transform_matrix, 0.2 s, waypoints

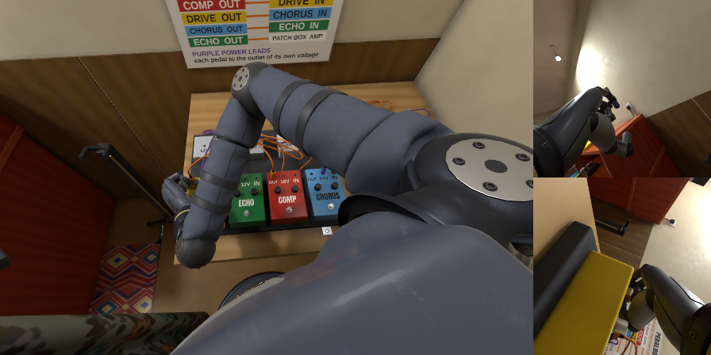R 458 -57 67, 60 -72 -35, 77 64 0, 1, tips 16 35 106, 19 57 109, 7 45 63, -10 44 55, -22 42 51. L 522 286 296, 86 0 -51, -51 0 -86, 33, tips 16 -14 110, 15 -80 110, 6 -43 74, -10 -40 66, -21 -39 60. Base. Head -35 60. Camera 104 -37 599, 40 -29 -87, -58 -82 0
right matrix: -0.219 0.770 0.599 0.458 0.272 0.638 -0.721 -0.057 -0.937 0.005 -0.349 0.067; gripper: 0.001; thumb: 0.016 0.035 0.106; index: 0.019 0.057 0.109; middle: 0.007 0.045 0.063; ring: -0.010 0.044 0.055; little: -0.022 0.042 0.051
left matrix: -0.001 -0.506 0.863 0.522 -1.000 -0.001 -0.002 0.286 0.002 -0.863 -0.506 0.296; gripper: 0.033; thumb: 0.016 -0.014 0.110; index: 0.015 -0.080 0.110; middle: 0.006 -0.043 0.074; ring: -0.010 -0.040 0.066; little: -0.021 -0.039 0.060
base: 0.000 0.000 0.000
head: -0.615 1.055

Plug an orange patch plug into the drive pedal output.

right matrix: -0.227 0.768 0.599 0.456 0.265 0.640 -0.721 -0.059 -0.937 -0.005 -0.349 0.059; gripper: 0.000; thumb: 0.020 0.054 0.095; index: 0.022 0.038 0.095
left index: 0.015 -0.081 0.110; ring: -0.010 -0.040 0.065
